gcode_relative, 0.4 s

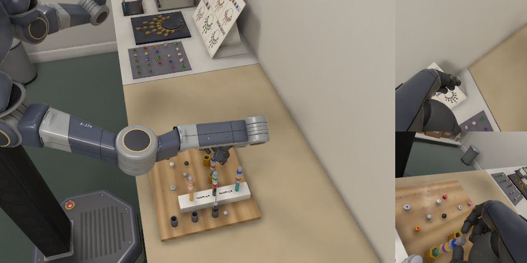R 574 -206 149, -4 2 -100, -52 86 4, 11, tips 18 28 107, 18 65 108, 7 43 74, -10 40 66, -22 39 59. L 505 339 416, 0 0 -100, -100 0 0, 96, tips 15 12 123, 21 -106 124, 4 -106 125, -13 -107 122, -28 -104 102. Base. Camera 390 -814 974, 15 65 -74, 97 -23 -1

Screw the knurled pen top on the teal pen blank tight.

T1 G91 G1 X-0.1 Y0.5 Z0.2 A0.2 B0.2 C3.6 S11.1
T2 G91 G1 X-0.3 Y0.0 Z0.1
